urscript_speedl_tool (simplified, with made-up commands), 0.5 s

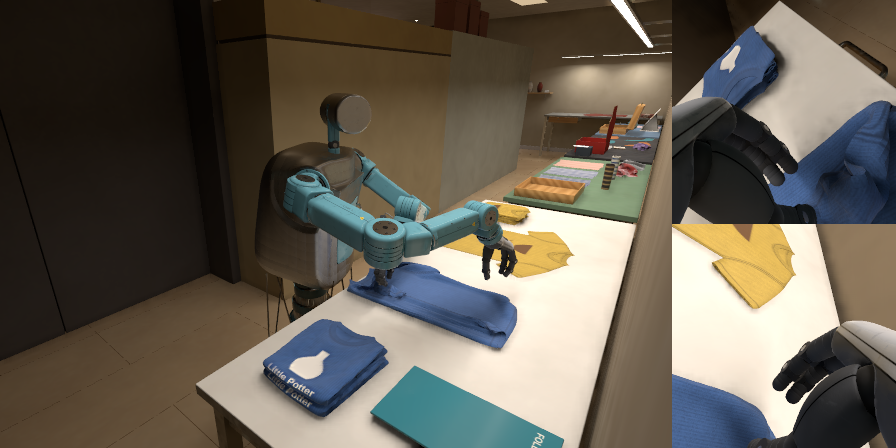R 447 511 986, 0 100 0, 90 0 44, 45, tips 15 17 124, 21 77 125, 4 77 125. L 142 551 1040, 0 100 0, 56 0 83, 29, tips 15 -25 124, 21 -69 125, 4 -69 126. Base. Camera 1413, 0 34 94, 100 1 0

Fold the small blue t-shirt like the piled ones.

right: speedl(in_tool([0.000, 0.000, 0.000, 0.00, 0.00, 0.00]), a=5)
right: rq_move(136)
right: set_thumb([0.000, 0.000, 0.000])
right: set_index([0.000, 0.000, 0.000])
right: set_middle([0.000, 0.000, 0.000])
left: speedl(in_tool([0.003, -0.015, 0.070, 0.00, 0.00, 0.00]), a=5)
left: rq_move(176)
left: set_thumb([0.000, 0.000, 0.000])
left: set_index([0.000, 0.000, 0.000])
left: set_middle([0.000, 0.000, 0.000])
set_base([0.000, 0.000, 0.000])
